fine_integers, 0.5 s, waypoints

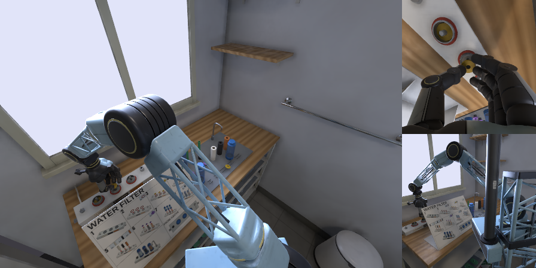R 521 618 917, 6 -7 -100, 100 0 6, 13, tips 0 -18 175, 30 13 177, 0 18 179, -30 13 177. Base. Camera 25 195 1636, 76 -8 -64, -10 -99 0
52089,61824,91706,21555,21576,-180,1348,0,-1836,17528,3034,1288,17748,0,1841,17861,-3034,1305,17715,0,0,0

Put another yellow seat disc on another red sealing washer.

52049,61873,90249,21556,21581,-179,0,0,-1608,17449,3034,1325,17763,0,1363,17698,-3034,1276,17733,24,0,-3
